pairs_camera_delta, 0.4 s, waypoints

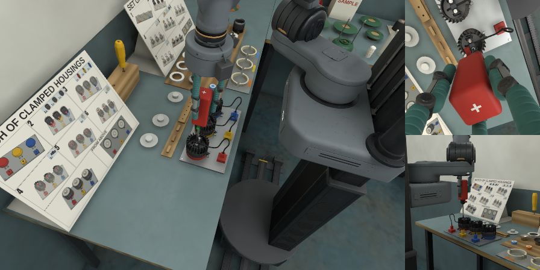R -3 -74 694, -9 62 78, 100 4 9, 47. Base. Camera 1521, 10 -62 -78

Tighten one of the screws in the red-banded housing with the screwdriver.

position x=-1 y=+0 z=-1 rotation rx=+0.8 ry=-5.6 rz=-6.8 grip=-14 | base forward=+0 left=+0 turn_left=+0.0
